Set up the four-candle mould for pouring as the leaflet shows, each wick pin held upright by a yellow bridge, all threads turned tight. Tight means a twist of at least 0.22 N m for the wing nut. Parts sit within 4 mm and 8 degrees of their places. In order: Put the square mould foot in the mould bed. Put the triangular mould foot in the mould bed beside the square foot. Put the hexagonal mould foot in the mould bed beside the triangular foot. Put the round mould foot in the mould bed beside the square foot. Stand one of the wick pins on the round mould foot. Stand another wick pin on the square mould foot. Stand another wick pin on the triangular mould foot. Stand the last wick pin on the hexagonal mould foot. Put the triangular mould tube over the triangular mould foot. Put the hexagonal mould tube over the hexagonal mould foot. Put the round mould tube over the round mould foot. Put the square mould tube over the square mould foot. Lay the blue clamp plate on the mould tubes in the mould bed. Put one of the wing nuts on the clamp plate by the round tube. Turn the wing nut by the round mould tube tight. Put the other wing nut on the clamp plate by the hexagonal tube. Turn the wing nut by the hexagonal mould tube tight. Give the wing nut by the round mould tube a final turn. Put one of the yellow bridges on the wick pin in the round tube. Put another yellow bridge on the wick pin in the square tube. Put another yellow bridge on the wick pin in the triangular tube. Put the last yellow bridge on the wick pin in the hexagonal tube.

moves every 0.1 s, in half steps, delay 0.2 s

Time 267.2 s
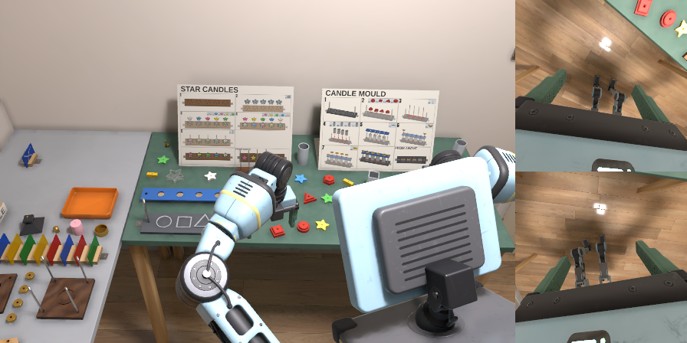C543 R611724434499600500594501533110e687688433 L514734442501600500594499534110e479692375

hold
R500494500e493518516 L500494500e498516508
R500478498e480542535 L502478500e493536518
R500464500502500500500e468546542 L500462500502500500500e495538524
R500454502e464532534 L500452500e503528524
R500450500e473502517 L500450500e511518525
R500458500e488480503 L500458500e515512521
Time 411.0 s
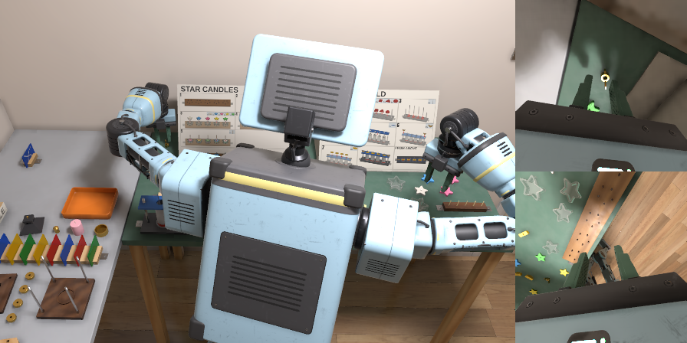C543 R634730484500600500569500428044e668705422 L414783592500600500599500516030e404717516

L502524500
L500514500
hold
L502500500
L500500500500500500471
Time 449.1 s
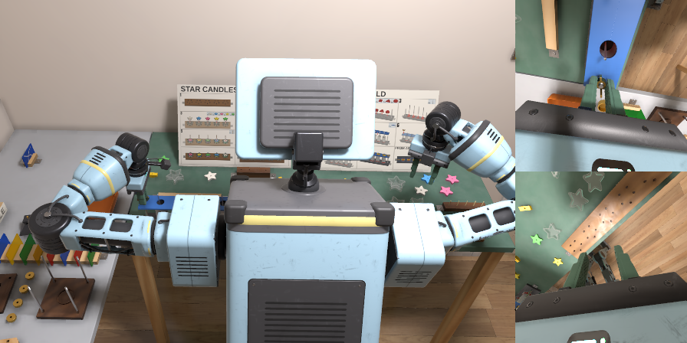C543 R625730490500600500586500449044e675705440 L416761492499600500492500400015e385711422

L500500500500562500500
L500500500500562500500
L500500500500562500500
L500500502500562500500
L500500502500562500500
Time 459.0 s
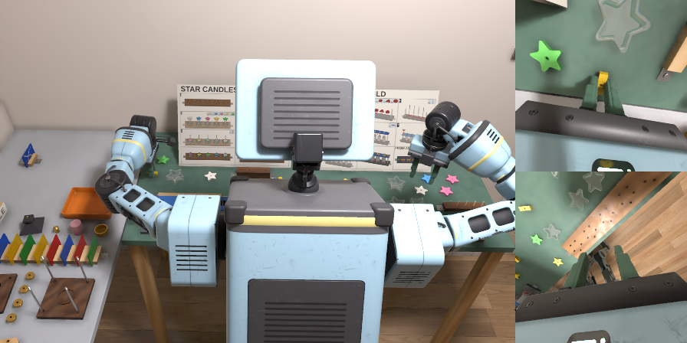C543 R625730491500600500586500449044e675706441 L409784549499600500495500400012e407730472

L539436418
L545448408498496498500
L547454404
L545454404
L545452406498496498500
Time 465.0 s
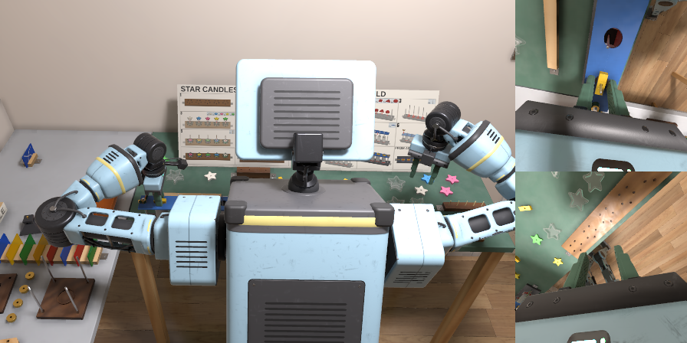C543 R625730491500600500586500449044e675706441 L429762492500600500501500400022e386713429

L502438500
L506430504500504500500
L519444511500508500500
L552474529500518500500
L584504545500526502505
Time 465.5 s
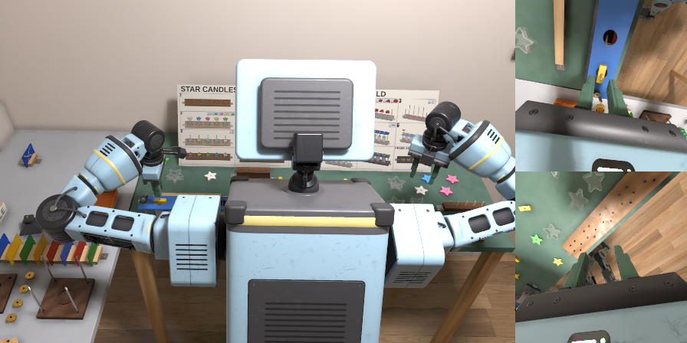C543 R625730490500600500586500449044e675706441 L430749493500600500499500400021e386713431

L597524552498532502500
L599532550500532500500e546524603
L597534550500532498500e551508593
L597534550500534498500e553500587
L597534550500534500500e561508586
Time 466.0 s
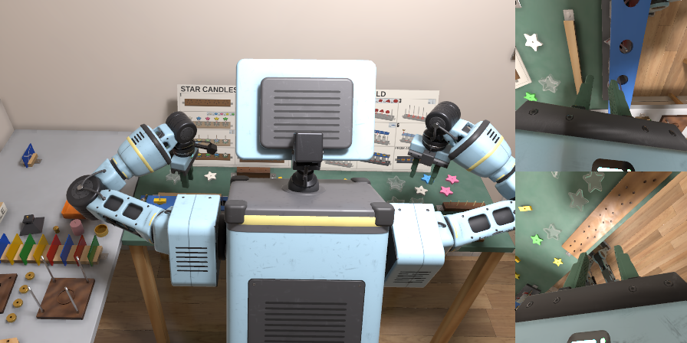C543 R625730491500600500586500449044e675706441 L453752505500600500473500404026e395721457

L597534550502532500500e570516582
L599534550502532498500e574506576
L597534550502532498500e574498568
L597532552502532500500e579504562
L597534550500532500500e583510557
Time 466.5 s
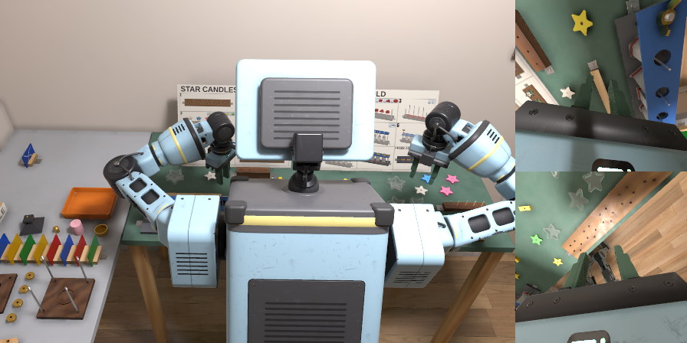C543 R625730491500600500586500449044e675706441 L479762518500600499445500416026e412723480

L597534552500532498500
L595534551502532498500
L597534550502532498500
L595534549502532498500
L593534549500532498500
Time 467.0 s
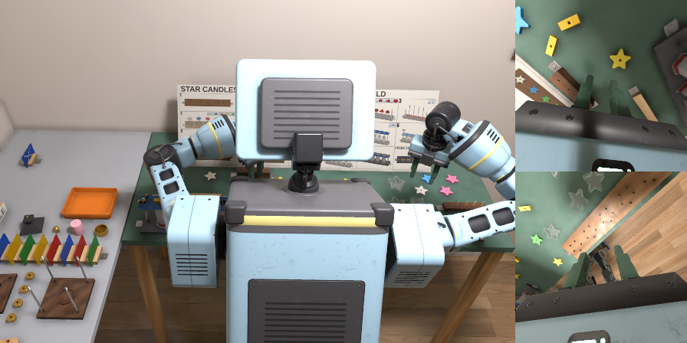C543 R625730491500600500586500449044e675706441 L505771532500600500423500437026e436725495

L586532547500530500500
L564532534502522500500
L539528522502512498500
L513516511
hold
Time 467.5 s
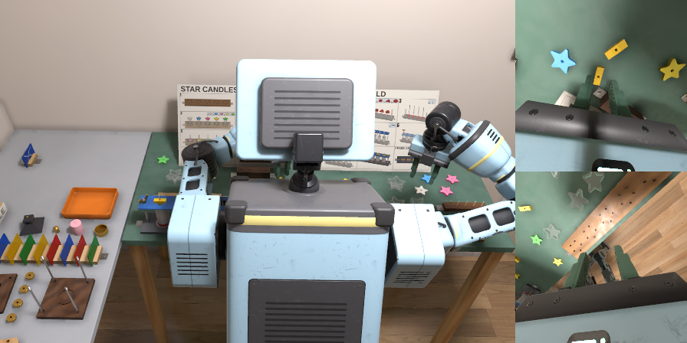C543 R625730491500600500586500449044e675706441 L527779543500600499409500458026e462727501

L500500500502500500500
hold
L498504500
L494518502
L492532502
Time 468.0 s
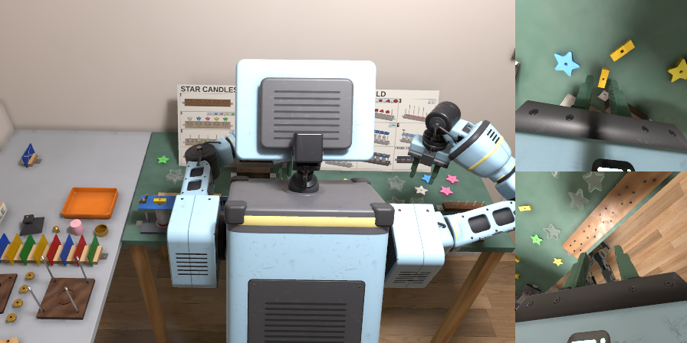C543 R625730491500600500586500449044e675706441 L528781544500600500409500459026e464728501

L494536502
L496530500e498508498
L498516500
hold
hold
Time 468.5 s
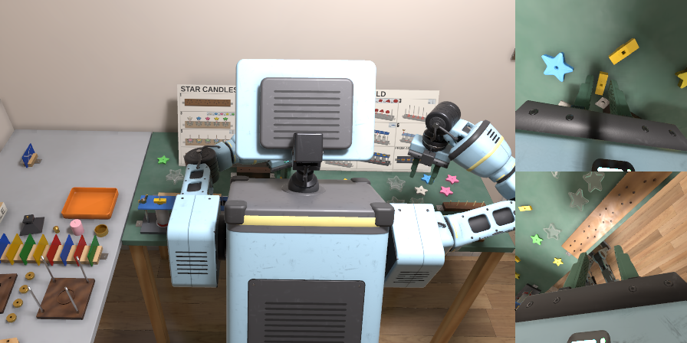C543 R625730491500600500586500449044e675706441 L527788544500600500409500459026e464731500

L500500500500500500474
hold
hold
hold
hold
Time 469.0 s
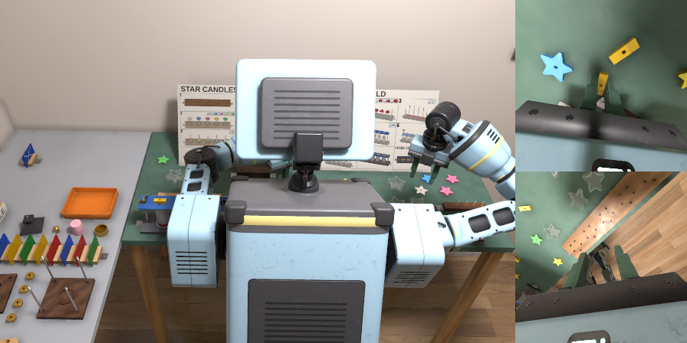C543 R625730491500600500586500449044e675706440 L527788544500600500409500459012e463731500

hold
L498474498500498500500
L492450494500496500500
L467438480500486500500
L442440465500474500500
L424450456500468500500
L419464449498464500500e407488479
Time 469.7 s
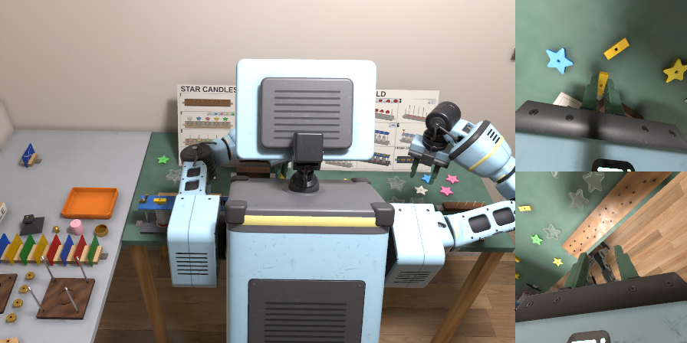C543 R625730491500600500586500449044e675706440 L524780542500600500411500455012e459728501

L417472447498462500500
L417470447498462500500
L415470447498462500500
L415472447498462502500
L415472447498462502500
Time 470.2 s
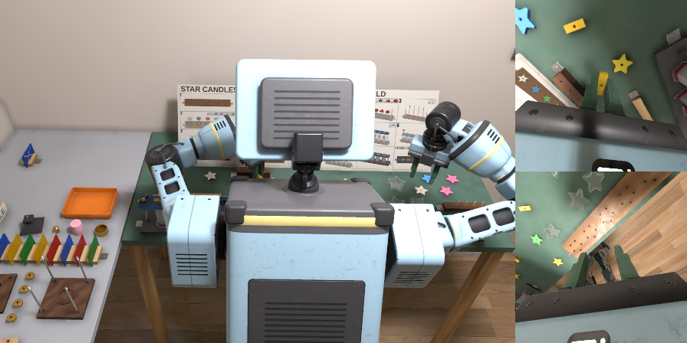C543 R625730491500600500586500449044e675706440 L505770530501600501428501431012e434725494

L417472447498462500500
L415470447498462500500
L415470447498462500500e424478434
L417472447498464500500
L417470447498464500500
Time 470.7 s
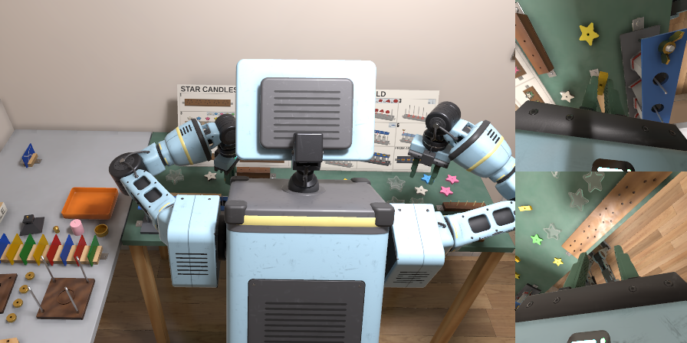C543 R625730491500600500586500449044e675706440 L480761515500600501459501409012e413723481

L419472449498464500500
L422474454498464500500
L440482463498472500500
L461490476500482502500
L481498489500492502500
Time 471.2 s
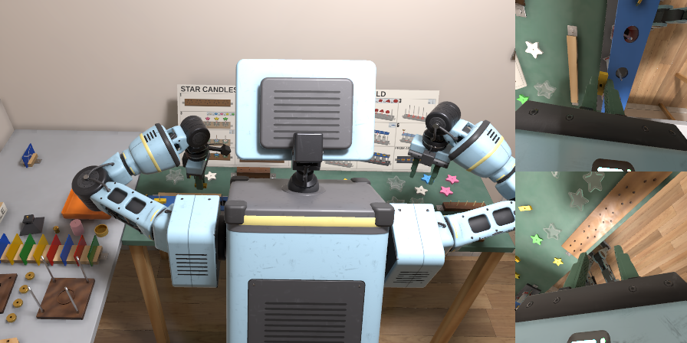C543 R625730491500600500586500449044e675706440 L458753501501600501492501400012e396717460

L494500498
hold
hold
L498500500
L494500498
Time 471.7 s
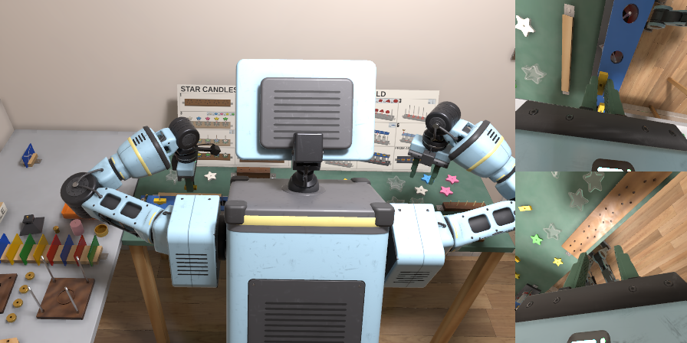C543 R625730491500600500586500449044e675706440 L453752498500600500500500400012e393716454

L490500495
L490500495
L490500495
L490500495
L488500495
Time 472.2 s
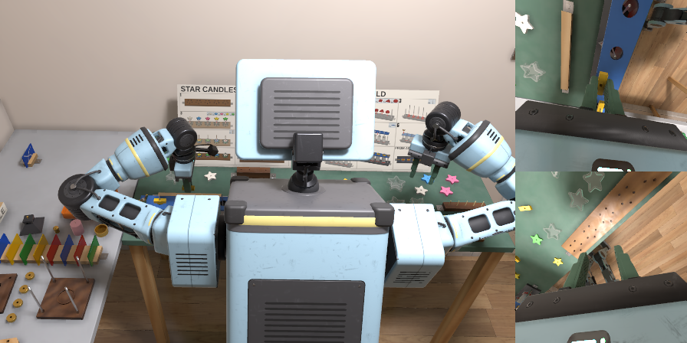C543 R625730490500600500586500449044e675706441 L451752497500600500500500400012e392716452

L490500497
L490500497
L490500497498498500500
L490500495
L490500495
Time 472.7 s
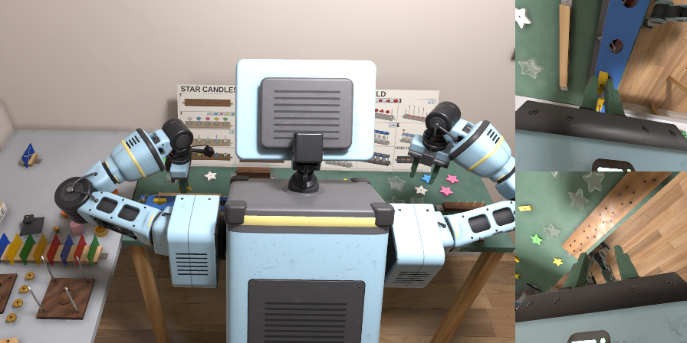C543 R625730491500600500586500449044e675706441 L448752496500600500500500400012e391715449

L490500495
L490500495
L488500495
L490500497
L492502498
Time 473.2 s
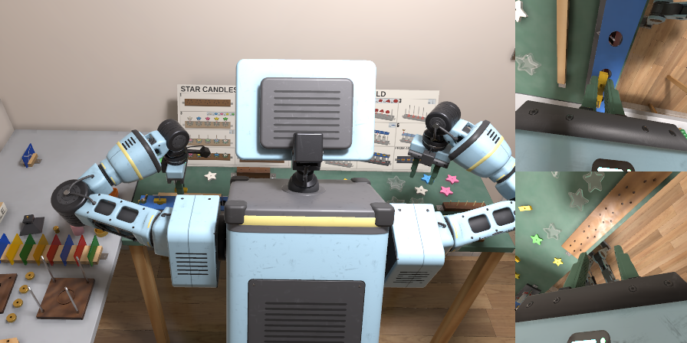C543 R625730491500600500586500449044e675706441 L446752495500600500501500400012e390715446

L492504498
L494506498
L498510500
L502512500
L502510498
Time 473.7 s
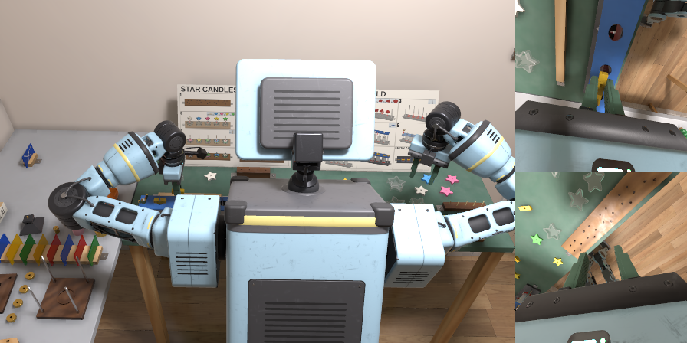C543 R625730490500600500586500449044e675706441 L444753494500600500501500400012e389715443

L502510496
L502510496
L504508496
L504508496
L504510494
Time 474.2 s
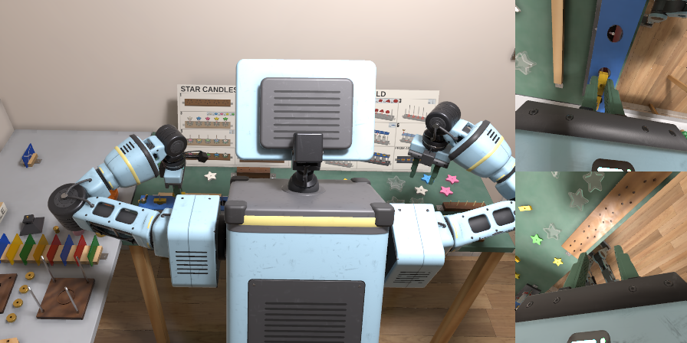C543 R625730490500600500586500449044e675706441 L444756493500600500501500400012e389715443

L504510494
L504510496
L502510498
L500510500
L500510500
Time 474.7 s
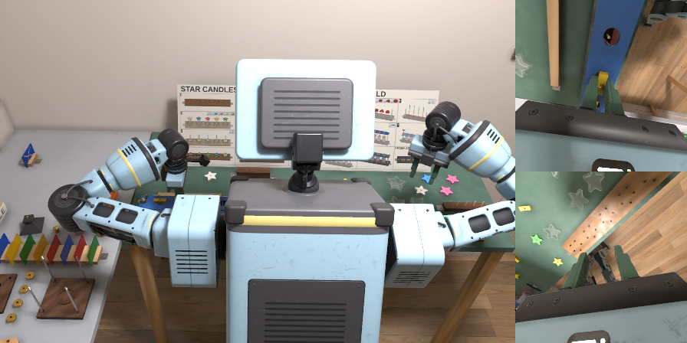C543 R625730491500600500586500449044e675706441 L446758492500600499501499400012e389716443

L500510500
L500510500
L500512500
L500512500
L500508500
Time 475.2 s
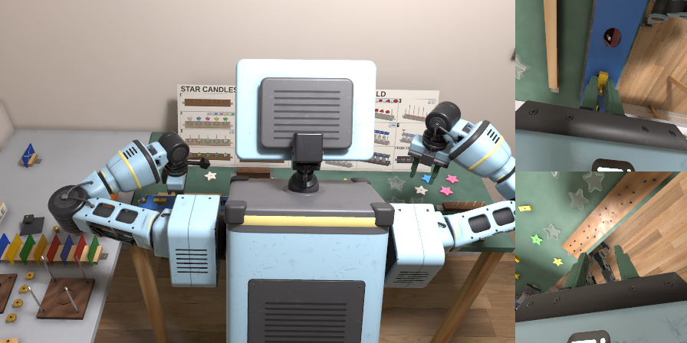C543 R625730491500600500586500449044e675706441 L446761492500600499501499400012e388716442

L500500500
hold
hold
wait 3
L500500500500500500510
L500500500500500500509
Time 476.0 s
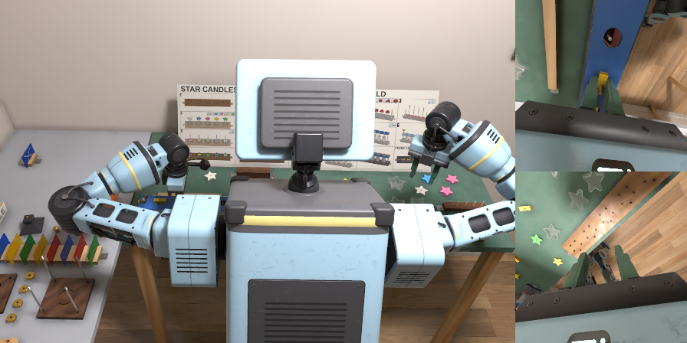C543 R625730490500600500586500449044e675706441 L446762492500600500501500400012e388717442

hold
hold
hold
L500476500
L500444500
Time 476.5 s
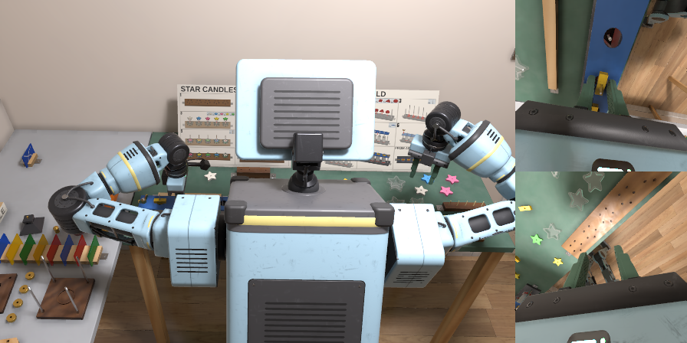C543 R625730491500600500586500449044e675706441 L446762492500600500501500400021e388717442

L504430502500498500500
L512438505500496500500
L543464518500482500500
L582496537500464500505
L607520548498452500500e562516618
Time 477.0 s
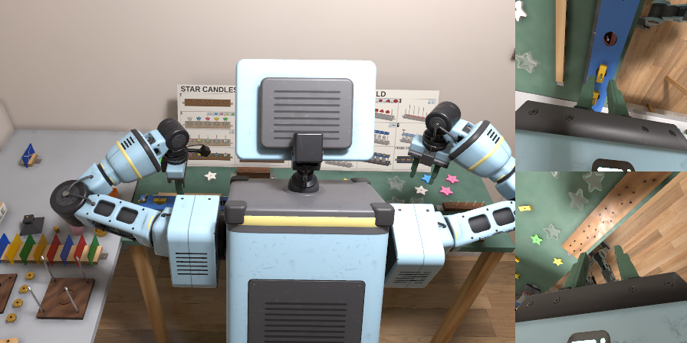C543 R625730490500600500586500449044e675706441 L448748493500600500504500400021e389715446

L617532551498448500500e574512616
L617536551500448500500e578502605
L617538551502448500500e585504595
L615538551502450498500e591510583
L617540551502450498500
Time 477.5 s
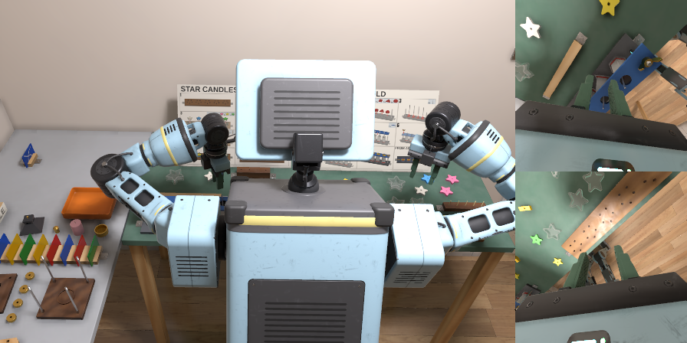C543 R625730491500600500586500449044e675706441 L477755506500600499547499412026e406717474

L617540551502448500500
L615540551500448500500
L615538553500448498500
L615538551502450498500
L602542544502456498500e601512528
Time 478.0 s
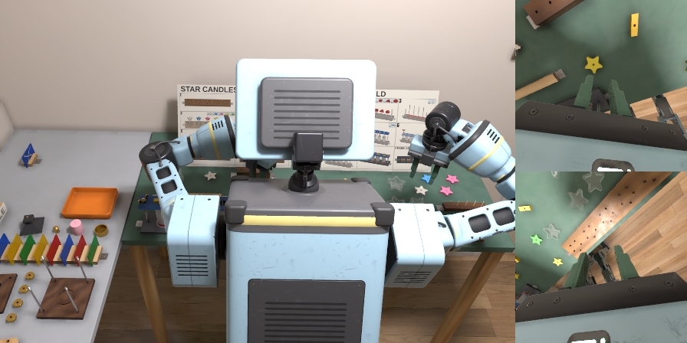C543 R625730491500600500586500449044e675706440 L508765520500600499582500443026e434722494

L582548537502462498500
L549550525502476498500
L519550511
L502536504
hold
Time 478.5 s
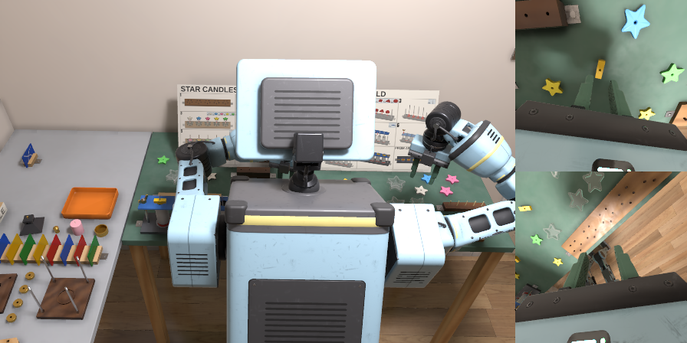C543 R625730491500600500586500449044e675706441 L529777529500600499596500472026e458727501

hold
L500500500
L500502500
L498514502500498502500
L496530506
L496538504
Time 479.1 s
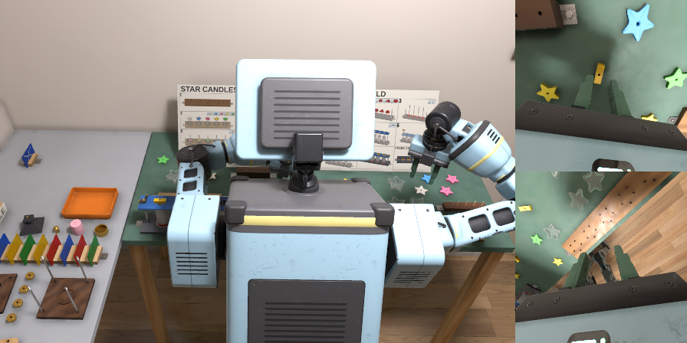C543 R625730491500600500586500449044e675706441 L529780529501600500596499472026e458729500

L496536502
L498524502
hold
hold
L500498500502500500474
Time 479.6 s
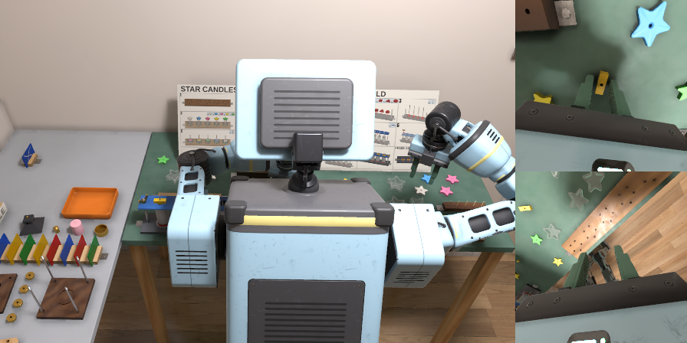C543 R625730491500600500586500449044e675706441 L528788530500600500596500473026e458733499

hold
L500500500
hold
hold
hold
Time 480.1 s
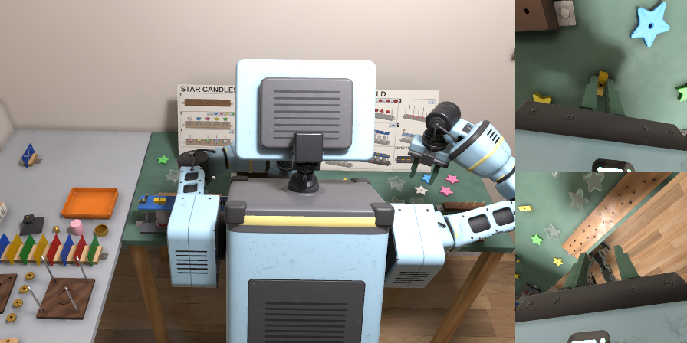C543 R625730491500600500586500449044e675706441 L528788530500600501596500473012e458733499

L496474498
L488448493500506500500
L461432480500524500500e458460502
L430428462498544500500
L407436451498558500500
L395446444498566502500
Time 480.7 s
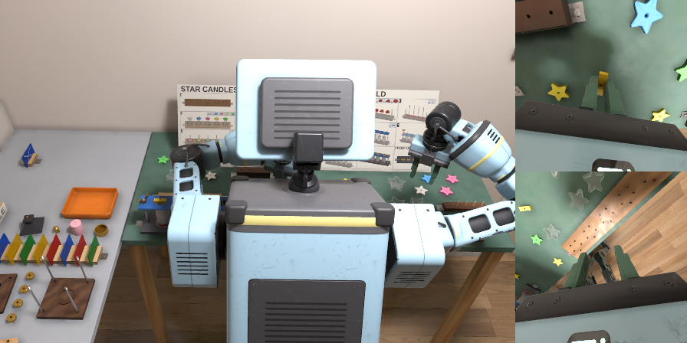C543 R625730491500600500586500449044e675706440 L523777527500600501592501461012e453728500

L393452442498568502500
L393450440498568502500
L391452440498568502500
L391452442498568502500e400470430
L395454444498566502500e410470425
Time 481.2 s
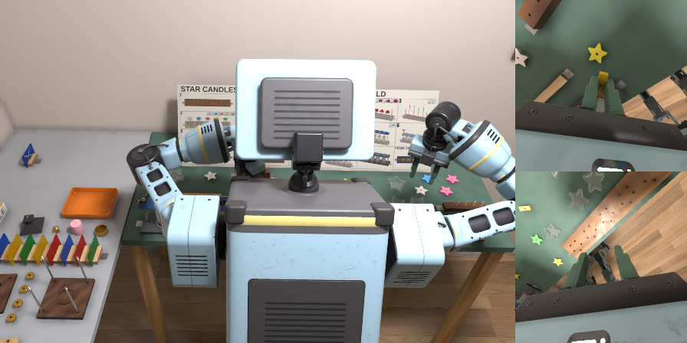C543 R625730491500600500586500449044e675706440 L495762512500600501553501416012e426721490

L403456446498562502500e418476421
L426470458498546500500
L453484473498530500500
L477494489498516502500
hold
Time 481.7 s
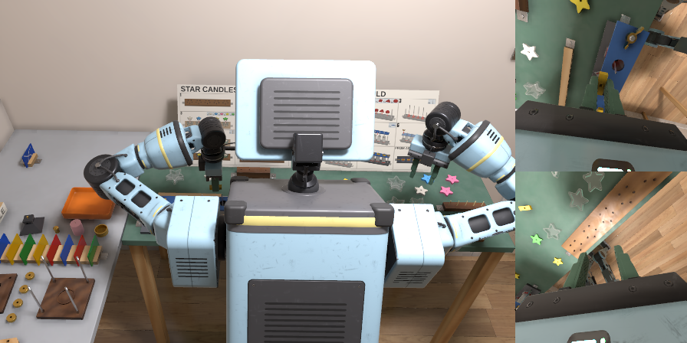C543 R625730490500600500586500449044e675706440 L473752499500600501507501400012e403715471

hold
hold
hold
L496500498
L492500496
L490500495
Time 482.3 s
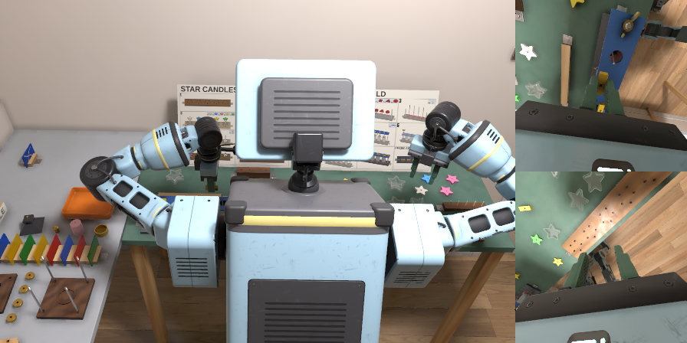C543 R625730491500600500586500449044e675706441 L470752498499600500500500400012e401715468

L490500495
L490502493
L488502493
L488500495
L490500495
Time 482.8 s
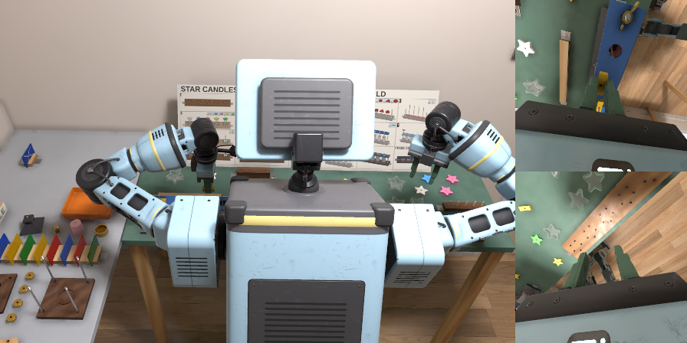C543 R625730491500600500586500449044e675706441 L467752496500600500500500400012e399715466

L490500495
L490500495500500498500
L490500495
L490500495
L490500495
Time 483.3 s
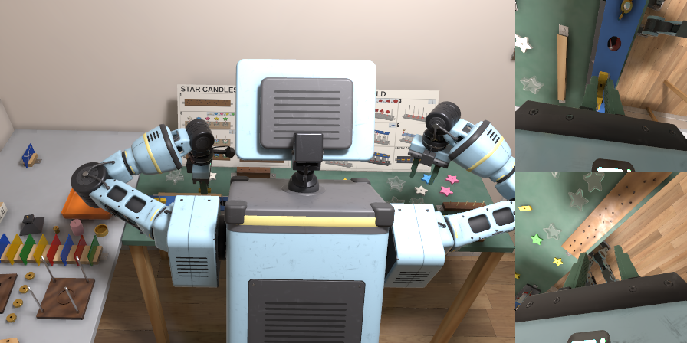C543 R625730491500600500586500449044e675706441 L464752495500600500500500400012e397715462

L490502495
L494506498
L498508500
L500510500
L500512498
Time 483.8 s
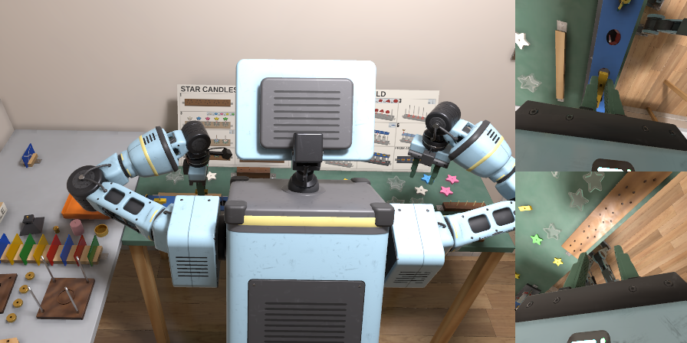C543 R625730490500600500586500449044e675706441 L462753494501600500500500400012e395715459

L500512496
L500510496
L500510498
L500510496
L500510496
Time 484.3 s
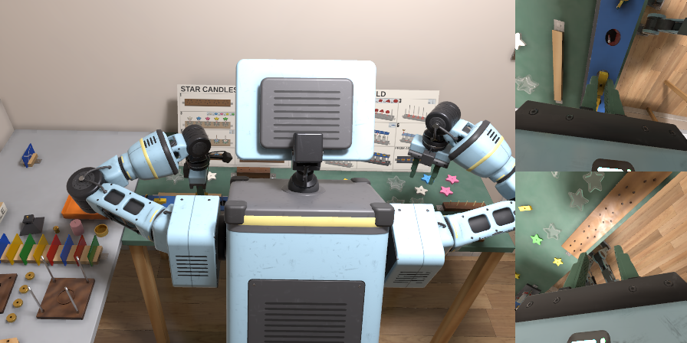C543 R625730491500600500586500449044e675706441 L462755493500600500500500400012e395716459

L500510496
L500512496498500500500
L500512498
L500510500
L500510500
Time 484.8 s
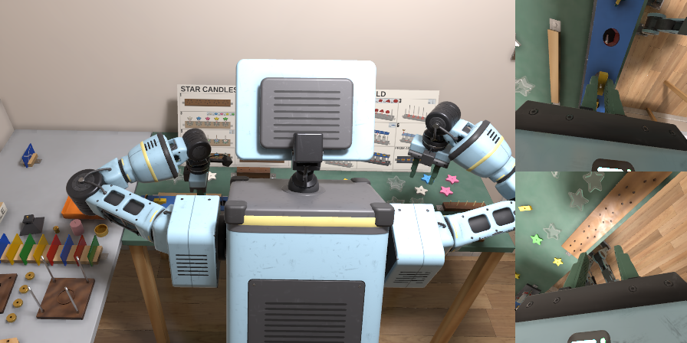C543 R625730491500600500586500449044e675706441 L462758492500600499501499400012e395717458

L500512500
L500512500
L500510500
L500510500
hold
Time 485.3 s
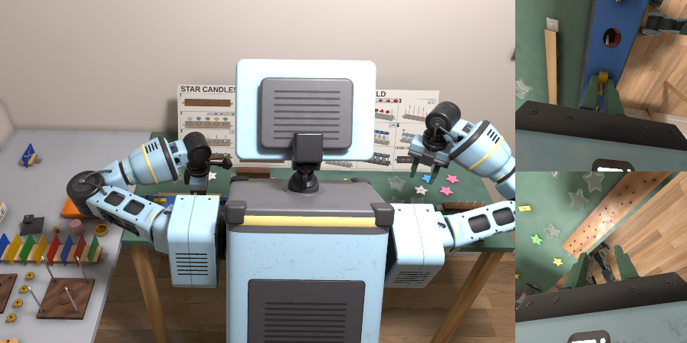C543 R625730491500600500586500449044e675706441 L462761492500600499500499400012e395718458

L500500500
hold
hold
hold
hold
hold
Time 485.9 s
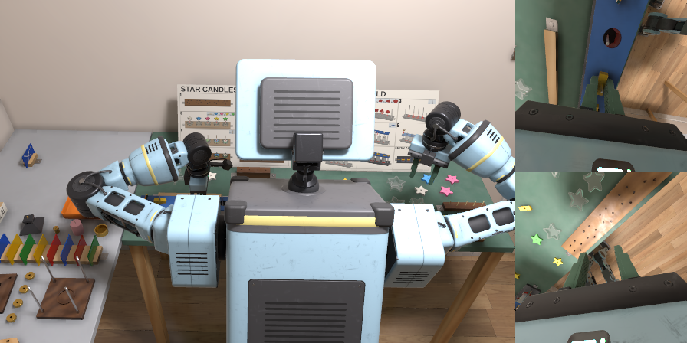C543 R625730490500600500586500449044e675706441 L462762492500600499501499400012e395718457

R491502512500510500482 L500500500500500500510
R482510527500524500500 L500494500500500500509
R467534548500542500500 L498468500
R456556564500558500500 L496440500
R448570575500566500500 L486436497
R446572579500570500500 L470444496
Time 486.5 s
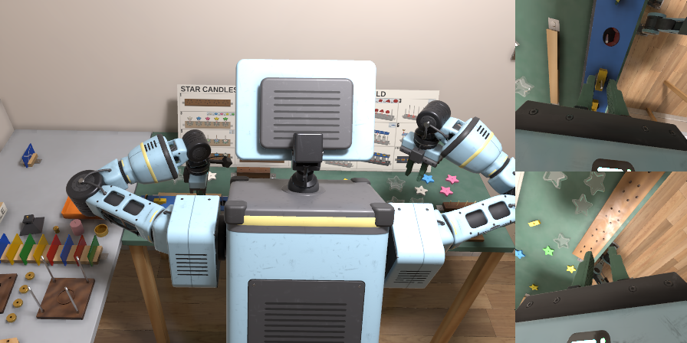C543 R621733496500600500576500435026e674706446 L462759492500600499501499400021e395717458

R444574579502572500500e460512576 L444442493
R444574579502572500500e458510570 L424434490502500500500
R446572579502572500500e450518573 L417430487
R445572581502572500500 L420434490
R445576581502572500500 L436450492500500502500
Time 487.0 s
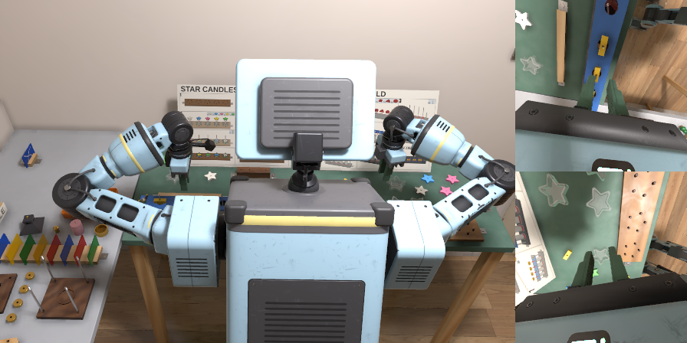C543 R607753517500600499522499402026e664709466 L451742491501600500500500400021e391711449

R445572581502572500500 L456464496
R448570575502568498500 L478482497
R454562568502560498500 L494494500
R467552548502544500500
R480538531502526500500 L500500500
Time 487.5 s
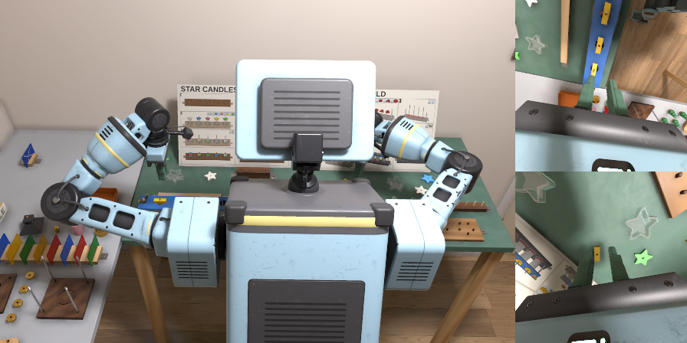C543 R591774539500600499453500412026e648717484 L436730488500600501501501400021e388709439

R493520514502512500500
hold
hold
hold
R500516500
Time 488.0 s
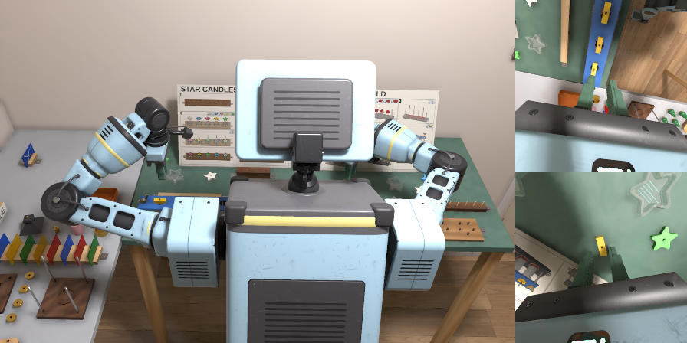C543 R587781545500600500438500422026e640721489 L436729488500600501501501400021e388709440

R498534498500502502500
R498540496
R500532498
R502518500
hold
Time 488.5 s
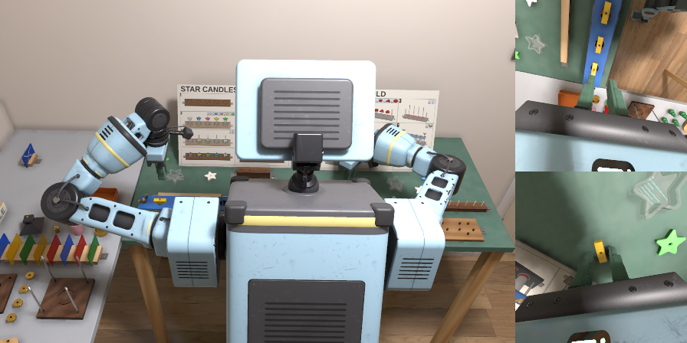C543 R587787544499600500437500422026e641724489 L436730489500600501501501400021e388709440

hold
R500500500500500500474
hold
hold
hold
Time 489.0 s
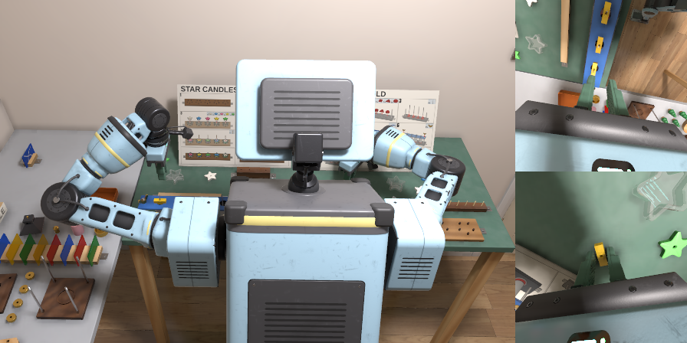C543 R587789544499600500437500422014e640725489 L436730488500600501501501400021e388709440

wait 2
R500480500
R500456500e502474502
R500432500e504462502
R500424498
R500438498
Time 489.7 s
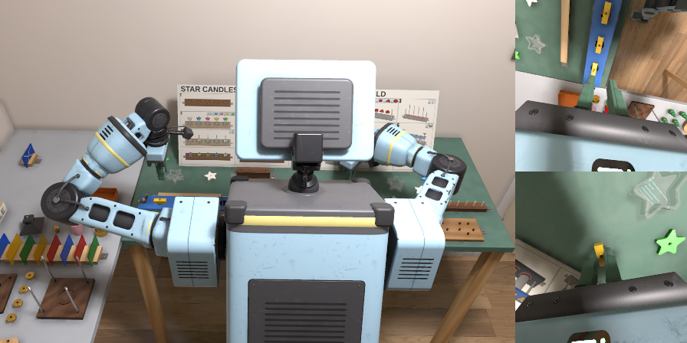C543 R587784545499600500437500422012e641723489 L436729489500600501501501400021e388709439

R498458500
R500480500
hold
hold
hold
